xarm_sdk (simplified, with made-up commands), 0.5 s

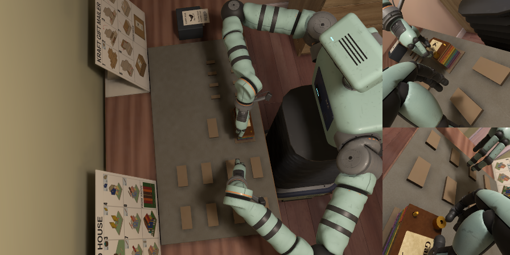R 381 12 88, -4 -10 -99, 37 92 -10, 14, tips 14 21 91, 15 58 92, 5 37 61. L 424 203 114, 0 0 -100, 20 98 0, 71, tips 13 2 104, 18 -81 105, 3 -81 105. Base. Camera 561 431 1248, 1 -36 -93, -99 11 -5
right.set_servo_cartesian([380.6, 11.5, 88.4, -174.1, 0.2, 158.3])
right.set_gripper_position(146)
right.move_thumb(14.3, 20.9, 90.7)
right.move_index(14.6, 58.1, 92.0)
right.move_middle(5.5, 36.6, 60.7)
left.set_servo_cartesian([423.9, 202.5, 113.5, -179.9, 0.0, 168.5])
left.set_gripper_position(744)
left.move_thumb(12.8, 2.4, 104.1)
left.move_index(17.9, -80.7, 105.2)
left.move_middle(3.2, -80.8, 105.3)
base.move(0.0, 0.0, 0.0)

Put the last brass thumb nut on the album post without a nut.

right.set_servo_cartesian([369.7, -95.2, 84.4, -175.6, -0.2, 215.6])
right.set_gripper_position(145)
right.move_thumb(13.9, 20.7, 91.1)
right.move_index(14.3, 57.4, 91.9)
right.move_middle(5.5, 36.4, 61.9)
left.set_servo_cartesian([423.8, 201.8, 113.9, -179.9, 0.0, 168.5])
left.set_gripper_position(749)
left.move_thumb(13.0, 2.8, 104.1)
left.move_index(17.8, -80.9, 105.1)
left.move_middle(3.3, -81.3, 105.3)
base.move(0.1, 0.1, 0.0)
